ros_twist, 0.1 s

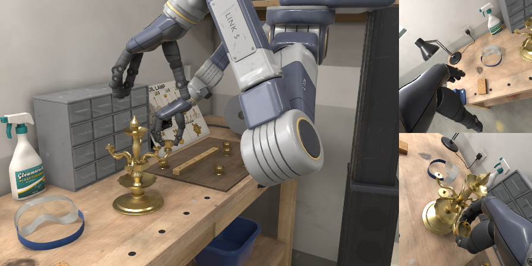R 456 -38 186, 7 3 -100, 88 47 8, 27, tips 15 23 124, 23 64 125, 6 66 125, -10 43 56, -22 42 51. L 322 373 413, 0 0 -100, -100 0 0, 96, tips 15 12 123, 21 -106 124, 4 -106 125, -13 -107 122, -28 -104 102. Base. Camera 47 1016 536, 27 -92 -28, -96 -28 0

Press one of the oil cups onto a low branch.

right_twist: {linear: {x: 0.000, y: 0.000, z: 0.000}, angular: {x: 0.00, y: 0.00, z: 0.00}}
right_gripper: {position: 0.012}
right_thumb: {thumb_x: -0.002, thumb_y: 0.032, thumb_z: -0.008}
right_index: {index_x: 0.000, index_y: -0.014, index_z: -0.002}
right_middle: {middle_x: 0.001, middle_y: -0.013, middle_z: -0.009}
right_ring: {ring_x: 0.000, ring_y: 0.000, ring_z: 0.000}
right_little: {little_x: 0.000, little_y: 0.000, little_z: 0.000}
left_twist: {linear: {x: 0.000, y: 0.000, z: 0.000}, angular: {x: 0.00, y: 0.00, z: 0.00}}
left_gripper: {position: 0.096}
left_thumb: {thumb_x: 0.000, thumb_y: 0.000, thumb_z: 0.000}
left_index: {index_x: 0.000, index_y: 0.000, index_z: 0.000}
left_middle: {middle_x: 0.000, middle_y: 0.000, middle_z: 0.000}
left_ring: {ring_x: 0.000, ring_y: 0.000, ring_z: 0.000}
left_little: {little_x: 0.000, little_y: 0.000, little_z: 0.000}
cmd_vel: {linear: {x: 0.000, y: 0.000}, angular: {z: 0.00}}
